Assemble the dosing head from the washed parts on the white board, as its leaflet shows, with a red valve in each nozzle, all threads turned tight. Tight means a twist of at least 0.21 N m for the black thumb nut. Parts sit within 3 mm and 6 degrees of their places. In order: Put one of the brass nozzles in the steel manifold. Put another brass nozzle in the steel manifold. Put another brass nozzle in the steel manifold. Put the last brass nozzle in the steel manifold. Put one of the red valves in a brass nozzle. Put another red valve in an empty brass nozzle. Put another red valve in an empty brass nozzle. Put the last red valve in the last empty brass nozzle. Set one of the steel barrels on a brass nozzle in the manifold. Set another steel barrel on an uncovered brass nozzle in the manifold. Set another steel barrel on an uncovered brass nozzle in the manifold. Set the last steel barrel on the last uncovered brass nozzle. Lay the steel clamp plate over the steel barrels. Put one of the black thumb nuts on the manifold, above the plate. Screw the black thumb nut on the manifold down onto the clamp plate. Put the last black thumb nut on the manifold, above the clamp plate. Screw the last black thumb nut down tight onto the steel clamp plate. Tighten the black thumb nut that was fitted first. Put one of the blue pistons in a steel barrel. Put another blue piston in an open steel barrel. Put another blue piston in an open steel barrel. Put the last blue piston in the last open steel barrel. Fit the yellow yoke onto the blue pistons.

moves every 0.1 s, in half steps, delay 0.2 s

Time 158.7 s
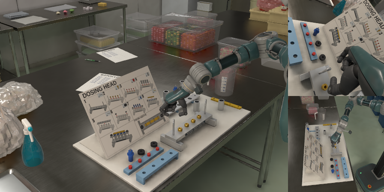C527 R525678551500600501400500501026t516519607i517575608m507544574r490541565l479539558e627607579

R445564445501510498500
R460582460500510500500
R477592474500508500500
R489588485502506501500
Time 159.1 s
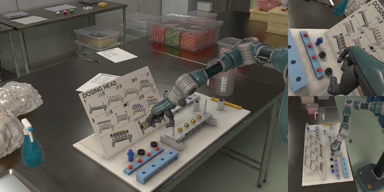C527 R511687539501600500400501509026t516519607i516575608m507544574r490540566l479539560e608612576

R497570493502504501500
R501548496
R501522498
hold
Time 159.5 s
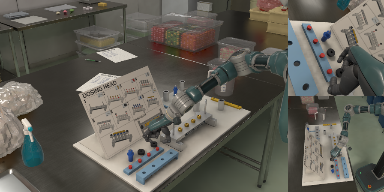C527 R509703537501600500401501513026t516519607i516575608m507544574r490540566l479539560e601623571

hold
hold
R501508496t501505500i501495500e496498499
R501516496
R501520496i500495500
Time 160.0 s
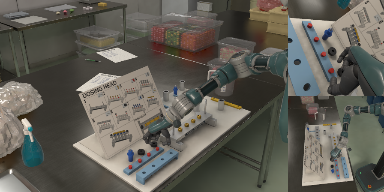C527 R509705537501600501401501513025t516519607i517575608m507544574r490540566l479539560e601625570

R502520497i500495500
R501516498i500495500
R501512498t500502500i501495500
Rt500503500i500495500
